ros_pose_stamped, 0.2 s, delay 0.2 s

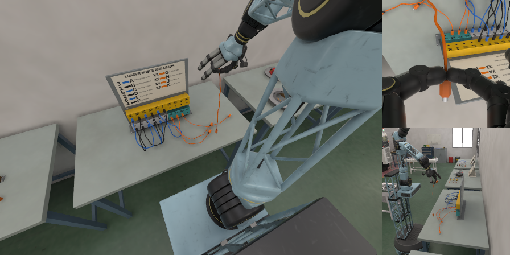R 565 -230 518, 34 19 -92, 5 97 22, 0, tips 0 -12 159, 30 94 176, 0 9 162, -30 94 176. Base. Camera 9 172 915, 57 -25 -78, -41 -91 0
pose: {position: {x: 0.5649, y: -0.2304, z: 0.5177}, orientation: {x: 0.044, y: 0.979, z: 0.104, w: 0.167}}
gripper: {position: 0.0000}
thumb: {thumb_x: 0.0000, thumb_y: -0.0124, thumb_z: 0.1590}
index: {index_x: 0.0303, index_y: 0.0942, index_z: 0.1761}
middle: {middle_x: 0.0000, middle_y: 0.0095, middle_z: 0.1619}
ring: {ring_x: -0.0303, ring_y: 0.0940, ring_z: 0.1765}
base: {forward: 0.0000, left: 0.0000, turn_left: 0.000}

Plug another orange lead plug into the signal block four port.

pose: {position: {x: 0.5644, y: -0.2295, z: 0.5212}, orientation: {x: 0.043, y: 0.979, z: 0.102, w: 0.171}}
thumb: {thumb_x: 0.0000, thumb_y: -0.0013, thumb_z: 0.1520}
index: {index_x: 0.0303, index_y: 0.0943, index_z: 0.1760}
middle: {middle_x: 0.0000, middle_y: -0.0095, middle_z: 0.1498}
ring: {ring_x: -0.0303, ring_y: 0.0939, ring_z: 0.1766}
base: {forward: -0.0001, left: 0.0000, turn_left: 0.000}
